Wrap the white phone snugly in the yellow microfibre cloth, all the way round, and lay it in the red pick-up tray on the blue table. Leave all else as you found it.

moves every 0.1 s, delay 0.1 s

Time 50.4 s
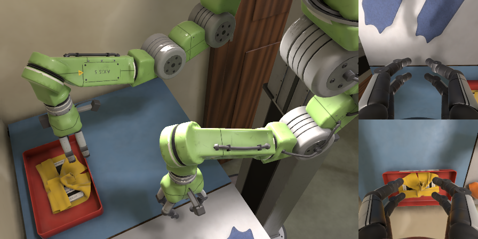C549 R430667375500600500542500409058t518463646i518537647m482537647r482463647e490625418 L501677336500600500408500460029t519522646i518478647m482478647r482522646e572635360

R497527511500499500500t500512500i500488500m500488500r500512500
R498528511t500502499i500496499m500496499r500504499
R498525509t500511497i500484495m500484495r500517495
R499522509t500503500i500496500m500496500r500504500
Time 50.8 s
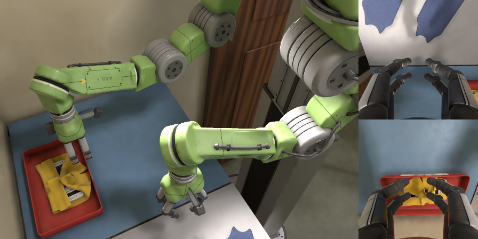C549 R429678379500600500543500410036t518474646i518526646m482526646r482474646e491632421 L501677337500600500408500460029t519522646i518478647m482478647r482522646e572635360

R499520508t500507499i500490498m500491498r500510498
R500518507t500514495i500480493m500480493r500520493
R500516506t500501500i500498500m500499500r500502500
R500510504t500495502i500508503m500507503r500492503
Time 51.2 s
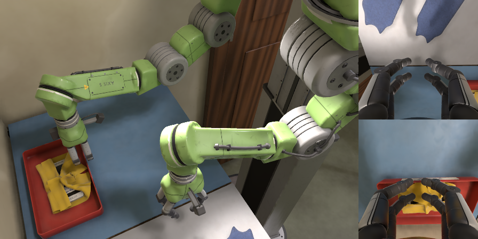C549 R428686382500600500543500410007t518486643i518509642m482510642r482491642e492636423 L501677337500600500408500460029t519522646i518478647m482478647r482522646e572635360

hold
hold
hold
R501503500
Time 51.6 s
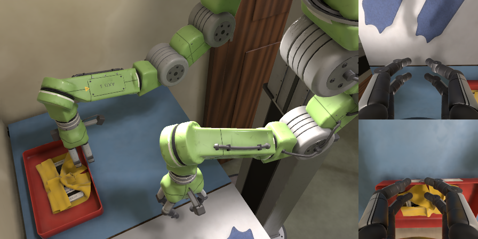C549 R428688382500600500543500410027t518478646i518521646m482521646r482479646e492637424 L501677337500600500408500460029t519522646i518478647m482478647r482522646e572635360

R501506500
R501508500
R500508500
R500508500
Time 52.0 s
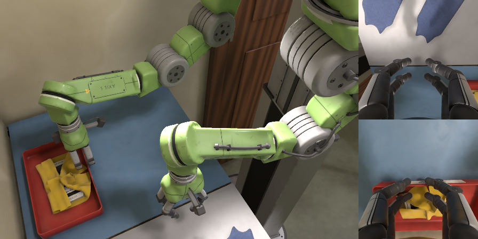C549 R428692382500600500543500410028t518478646i518522646m482521646r482478647e492638424 L501677337500600500408500460029t519522646i518478647m482478647r482522646e572635360

R500507500
R501504500499500501500
hold
hold
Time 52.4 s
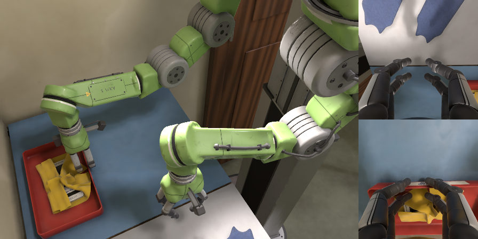C549 R428694382500600500543500410028t518478646i518522646m482521646r482478647e493639424 L501677337500600500408500460029t519522646i518478647m482478647r482522646e572635360

hold
R500503500
R500508500
R500510500500500499500
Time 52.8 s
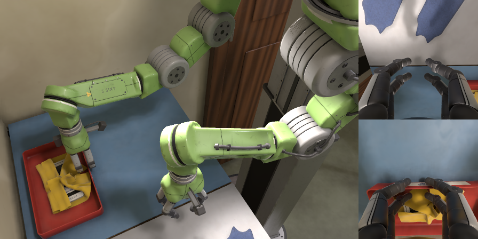C549 R428695382500600500543500410028t518478646i518522646m482521646r482478647e493639424 L501677337500600500408500460029t519522646i518478647m482478647r482522646e572635360

R501509500
R501505501
hold
hold
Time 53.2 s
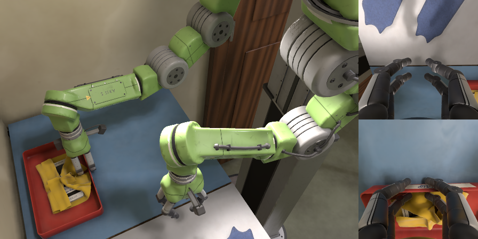C549 R428698382500600500543500410028t518478646i518522646m482521646r482478646e492639424 L501677337500600500408500460029t519522646i518478647m482478647r482522646e572635360

Rt500502500i500498500m500498500r500502500
Rt500504500i500495500m500496500r500504500
Rt500504500r500504500
Rt500504500i500495500m500496500r500504500
Rt500504500i500495500m500496500r500504500
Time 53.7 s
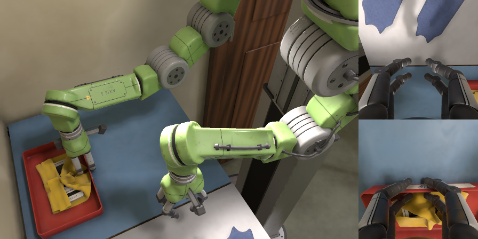C549 R428698382500600500543500410020t518482646i518518646m482518646r482482646e492639424 L501677337500600500408500460029t519522646i518478647m482478647r482522646e572635360

Rt500504500i500495500m500496500r500504500
Rt500504500i500495500m500496500
Rt500504500i500495500m500496500r500504500
Rt500504500i500495500
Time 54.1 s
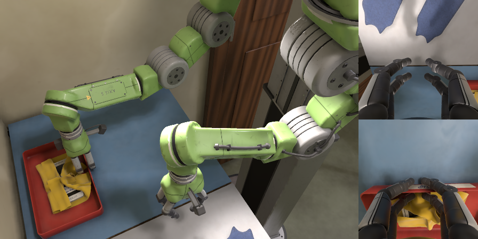C549 R428698382500600500543500410010t518486646i518512646m482514646r482486646e492639424 L501677337500600500408500460029t519522646i518478647m482478647r482522646e572635360

Rt500504500i500495500m500496501r500503501
Rt500504500i500495500r500503501
Rt500504500i500495500m500496500r500503500
Rt500504500i500495500m500495500r500505500
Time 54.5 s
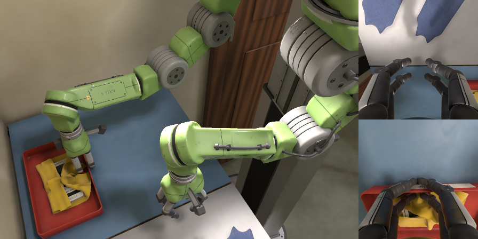C549 R428698382500600500543500410001t518491646i518507647m482510647r482489646e492639424 L501677337500600500408500460029t519522646i518478647m482478647r482522646e572635360

Rt500504500i500495500m500495500r500505500
Rt500505500i500494499
Rt500506500m500494500r500506500
R501502500t500507499m500493499r500502499
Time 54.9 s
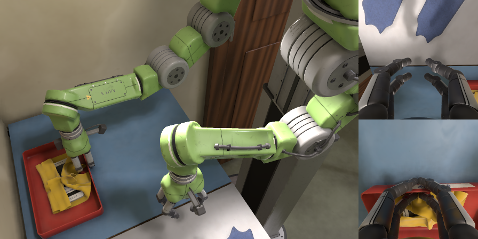C549 R428697382500600500543500410000t518493648i518506648m482508647r482491647e492639424 L501677337500600500408500460029t519522646i518478647m482478647r482522646e572635360

R501502500t500506497i500491496m500493497r500507497
Rt500514492i500478489m500481490r500520490
Rt500523486i500466478m500469480r500533481
Rt500529481i500458469m500461472r500541472
R502502500
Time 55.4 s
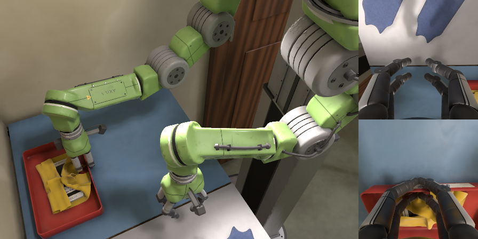C549 R428697381500600500543500410000t518496647i518505648m482506647r482492647e492639424 L501677337500600500408500460029t519522646i518478647m482478647r482522646e572635360

Ri500459470r500540473
hold
hold
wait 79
R500494503 L491500505500494500500t500498500i500503500m500503500r500498500
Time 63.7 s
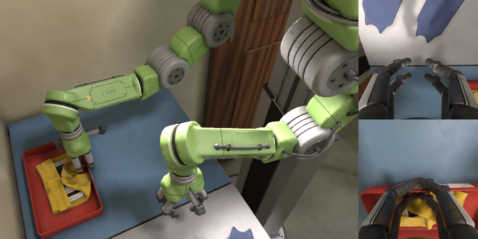C549 R428697381500600500543500410000t518496647i518505648m482506647r482492647e492639424 L501677337500600500408500460029t519522646i518478647m482478647r482522646e572635360

R499487506 L480500510500487500500t500497499i500505498m500505498r500496499
R497481507 L473500513500483500500t500489496i500517494m500517494r500484494
R497480508 L471499514500481500500t500499500i500501500m500501500r500499500
R496480508501496500500e497496501 L469500515500479500500t500493498i500511497m500511497r500490497e472499493
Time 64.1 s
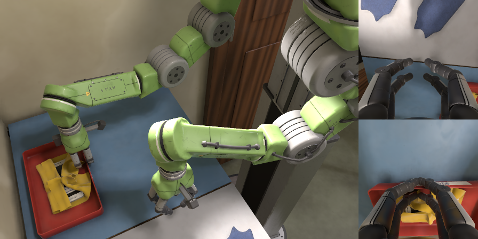C549 R427692383500600500543500410000t518496647i518505648m482506647r482492647e492638425 L493677340500600500417500444013t519516644i518487644m482487644r482514644e563638357

R496484508501490500500e495492501 L467501516500478500500t500504502i500493503m500493503r500506503e471496495
R494491507500482500500 L466501516500477501500e468501496
R493496506500476500500 L464501515500476501500t500504502e466505497
R492499506500473500500 L464503515500476501500e465506498
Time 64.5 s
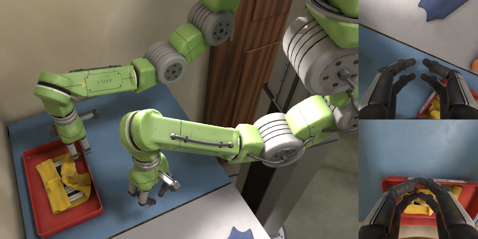C549 R425687386500600500555500416000t518496647i518505648m482506647r482492647e491636425 L481678346501600500436500423017t519517646i518485646m482485646r482515645e554637355

R491497506500473500500e493492501 L463502515500476501500
R492499507500473500500e494490501 L463503515500476501500
R493498506500473500500 L464503516500476501500
R494499506500473500500 L466504516501477501500
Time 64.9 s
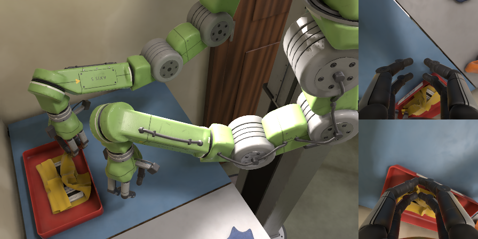C549 R421687388500600500585500447000t518496647i518505648m482506647r482492647e488633426 L463680353501600499470500405021t519519647i518482646m482482646r482518646e535638356

R493499505500473500500 L469505515501478502500
R493500504500473501500 L472506514500479502500
R494500504500473501500 L474507514500480501500
R494499504500472500500 L475507514500480501500
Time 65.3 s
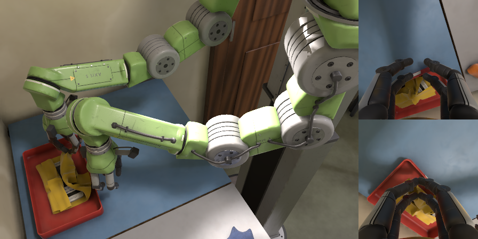C549 R418687390500600500598500478000t518496647i518505648m482506647r482492647e486631426 L452682359501600500497500400021t519519647i518482646m482482646r482518646e526639357

R494499503500473500500 L476508514500481501500
R493499503500473500500 L477508514500481501500
R493500503500474500500 L477508514500481501500
R495500503500477500500 L481507512500484501500
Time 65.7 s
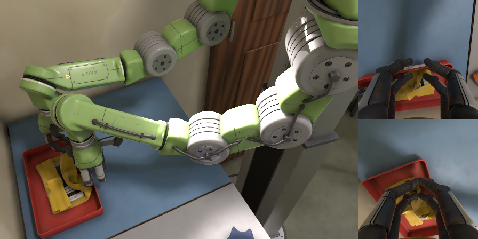C549 R415687391500600500598500518000t518496647i518505648m482506647r482492647e484629426 L441685365501600500525499403021t519519647i518482646m482482646r482518646e516639360

R497499502500483501500 L486505509500488502500
R499499501500491501500 L493503505501493502500
R501499500
R502499500500499500500
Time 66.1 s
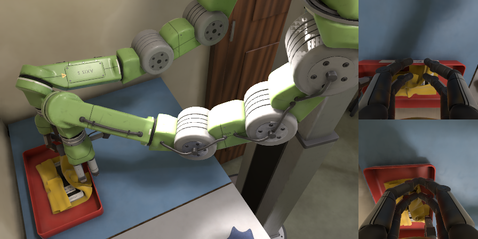C549 R413687392500600500591500542000t518496647i518505648m482506647r482492647e483627426 L434688370500600500543500409021t519519647i518482646m482482646r482518646e510638362

hold
hold
hold
hold
R501499500
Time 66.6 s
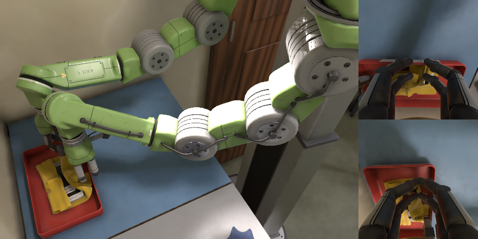C549 R413687392500600500591500542000t518496647i518505648m482506647r482492647e483627426 L434688369500600500542500409021t519519647i518482646m482482646r482518646e511638362

hold
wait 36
L501506500
L501512501
L501516501
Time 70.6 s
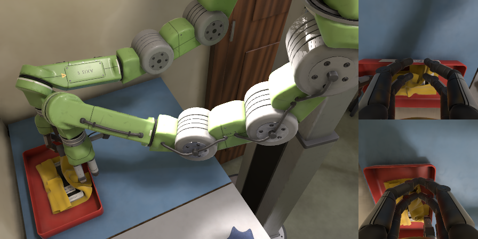C549 R413687392500600500591500542000t518496647i518505648m482506647r482492647e483627426 L434689369500600500542500409021t519519647i518482646m482482646r482518646e511638362

L501516501499500500500
L501516501
L501514501500500500500
L501508500
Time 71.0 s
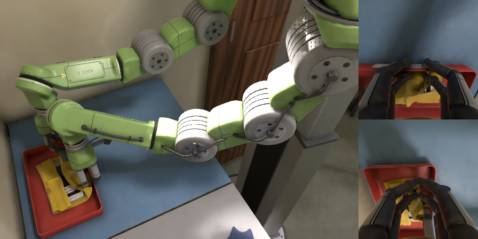C549 R413687392500600500591500542000t518496647i518505648m482506647r482492647e483627426 L434696370500600499542499409021t519519647i518482646m482482646r482518646e511640362

hold
hold
L502501500t500497500i500502500m500502500r500498500
Lt500495500i500505500m500504500r500496500
Lt500495500
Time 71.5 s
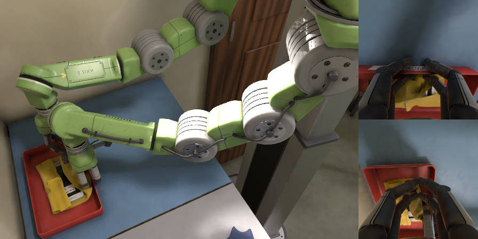C549 R413687392500600500591500542000t518496647i518505648m482506647r482492647e483627426 L434698370500600500542500409019t519517647i518482646m482482646r482517646e511640362

Lt500495500i500505500m500504501r500496501
Lt500495500i500505500m500504501r500496501
Lt500495500i500505500r500496500
Lt500495500i500505500m500505500r500495500
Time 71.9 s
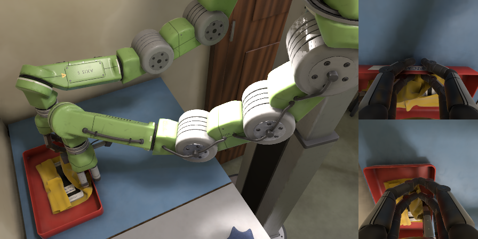C549 R413687392500600500591500542000t518496647i518505648m482506647r482492647e483627426 L434698370500600500542500409009t519512647i518487647m482487647r482513647e511640362

Lt500495500i500505500m500505500r500495500
Lt500495500i500505500m500505500r500495500
Lt500495500i500505500m500504500r500495500
Lt500495500i500506500m500505500r500495500
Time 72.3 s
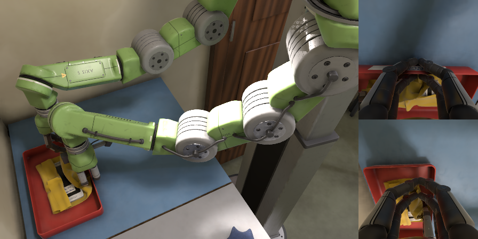C549 R413687392500600500591500542000t518496647i518505648m482506647r482492647e483627426 L434698370500600500542500409000t519506647i518492647m482492647r482508647e511640362

Lt500494499i500507499m500506500r500494500
Lt500497499i500506498m500502499r500498499
Lt500490495i500515493m500513494r500487494
Lt500481489i500528484m500526485r500474485
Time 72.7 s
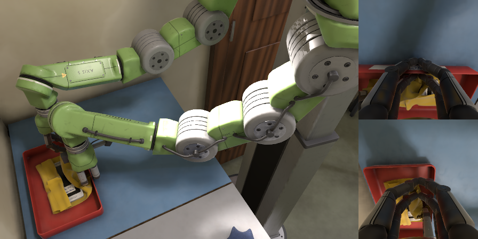C549 R413687392500600500591500542000t518496647i518505648m482506647r482492647e483627426 L434697370500600500542500409000t519505648i518493649m482492648r482508648e511640362

Lt500472482i500538473m500537475r500463475
Lt500471481i500541471m500539473r500460473
hold
Li500540471
Lr500461473
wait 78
L504494497
R501499499 L505486493
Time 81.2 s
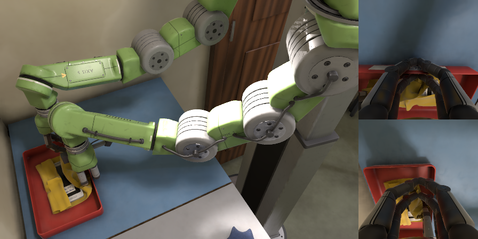C549 R413687392500600500591500542000t518496647i518505648m482506647r482492647e483627426 L434697370500600500542500409000t519503647i518494648m482493647r482507647e511640362

R501499499 L505479491
L505478492500501499500
R501499500 L505481491500505499500
R500498500499500500500 L504485490500510500500
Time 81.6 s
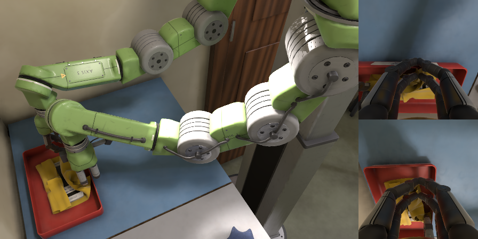C549 R413687392500600501591500542000t518496647i518505648m482506647r482492647e482627426 L436690366500600500541500409000t519503647i518494648m482493647r482507647e512639360

L503492488500518500500
L501495488500524500500
R500499500 L501498488500527499500
R499498500 L501498487500527500500
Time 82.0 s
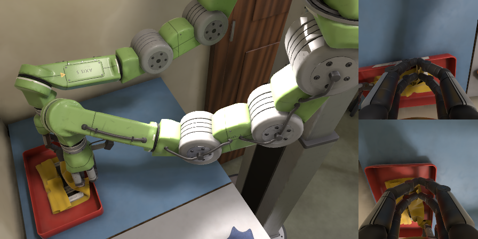C549 R412687392500600500591500542000t518496647i518505648m482506647r482492647e482627426 L436687362500600500520500402000t519503647i518494648m482493647r482507647e512638359

R499498500 L501497487500527500500
R499498500 L501498488500527500500
R499498499 L499498488500527500500
R498498499 L498498488500527500500
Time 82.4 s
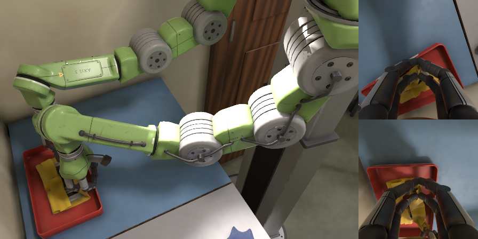C549 R411686392500600500591500542000t518496647i518505648m482506647r482492647e481626425 L436686356501600500476500403000t519503647i518494648m482493647r482507647e512636356

R497498498 L496498488499527500500
R496498498 L494498488499527500500
R496498498 L494498489500528501500
R496498498 L494498489500528501500
